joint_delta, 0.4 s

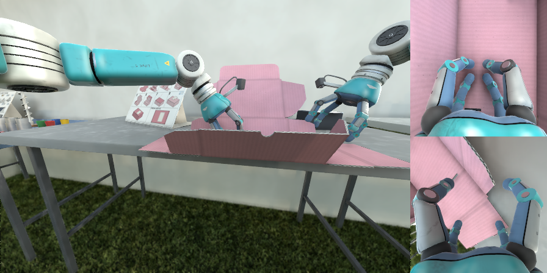R joints 80 56 -54 70 -73 87 -61, 587 -248 47, -2 44 -90, 1 -90 -44, 100, tips 0 -57 123, 56 0 123, 0 57 123, -56 0 124. L joints 85 38 -66 81 -79 60 -78, 551 0 22, 5 -60 -80, -70 -59 39, 25, tips 0 18 123, 19 0 123, 0 -20 124, -19 0 123. Torso joints 260. Base. Head 10 14. Camera 171 17 116, 95 17 -25, 18 -98 0

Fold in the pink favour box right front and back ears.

R500495497562490477563501t500500500i500500500m500500500r500500500 L490493491494495499496520t500499500i500500500m500481504r466500505 T499 B500500500
